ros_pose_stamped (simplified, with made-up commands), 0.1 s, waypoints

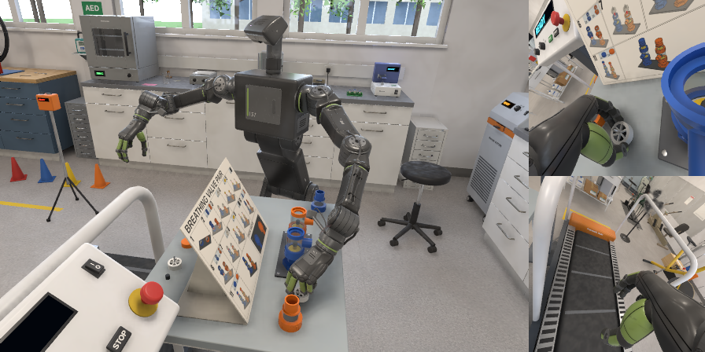R 455 -363 181, 1 3 -100, 99 -15 1, 64, tips 15 7 124, 24 86 126, 6 86 125, -10 41 66, -22 39 59. L 621 430 23, 0 1 -100, -88 48 1, 33, tips 14 -23 124, 25 -71 125, 5 -71 125, -10 -40 58, -21 -40 53. Base. Camera 1289 674 692, -79 -44 -43, -50 87 3
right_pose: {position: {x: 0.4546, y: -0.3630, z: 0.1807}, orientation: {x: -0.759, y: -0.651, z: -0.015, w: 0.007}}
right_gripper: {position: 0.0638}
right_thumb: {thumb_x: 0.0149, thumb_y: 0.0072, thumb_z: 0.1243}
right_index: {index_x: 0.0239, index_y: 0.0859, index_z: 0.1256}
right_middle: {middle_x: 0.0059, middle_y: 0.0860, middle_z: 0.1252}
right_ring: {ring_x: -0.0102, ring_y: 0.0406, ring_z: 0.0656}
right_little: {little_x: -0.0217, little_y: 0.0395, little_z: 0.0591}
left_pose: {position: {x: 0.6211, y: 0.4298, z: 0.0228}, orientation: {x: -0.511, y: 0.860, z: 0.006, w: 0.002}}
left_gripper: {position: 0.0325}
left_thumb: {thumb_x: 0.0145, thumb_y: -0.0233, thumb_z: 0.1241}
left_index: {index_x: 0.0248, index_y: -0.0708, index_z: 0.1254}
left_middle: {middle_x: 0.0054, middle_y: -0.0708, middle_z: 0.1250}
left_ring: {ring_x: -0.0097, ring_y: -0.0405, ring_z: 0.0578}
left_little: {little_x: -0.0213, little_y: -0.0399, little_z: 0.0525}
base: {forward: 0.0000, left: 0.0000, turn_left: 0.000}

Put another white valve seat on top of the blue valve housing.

right_pose: {position: {x: 0.4547, y: -0.3633, z: 0.1804}, orientation: {x: -0.759, y: -0.651, z: -0.016, w: 0.009}}
right_gripper: {position: 0.0637}
right_thumb: {thumb_x: 0.0150, thumb_y: 0.0072, thumb_z: 0.1243}
right_index: {index_x: 0.0239, index_y: 0.0861, index_z: 0.1256}
right_middle: {middle_x: 0.0059, middle_y: 0.0861, middle_z: 0.1253}
right_ring: {ring_x: -0.0103, ring_y: 0.0406, ring_z: 0.0652}
right_little: {little_x: -0.0215, little_y: 0.0395, little_z: 0.0591}
left_pose: {position: {x: 0.6211, y: 0.4298, z: 0.0528}, orientation: {x: -0.508, y: 0.861, z: 0.008, w: 0.000}}
left_gripper: {position: 0.0177}
left_thumb: {thumb_x: 0.0170, thumb_y: -0.0491, thumb_z: 0.1161}
left_index: {index_x: 0.0223, index_y: -0.0580, index_z: 0.1223}
left_middle: {middle_x: 0.0054, middle_y: -0.0587, middle_z: 0.1211}
left_ring: {ring_x: -0.0098, ring_y: -0.0406, ring_z: 0.0575}
left_little: {little_x: -0.0210, little_y: -0.0404, little_z: 0.0522}
base: {forward: 0.0001, left: -0.0001, turn_left: 0.000}
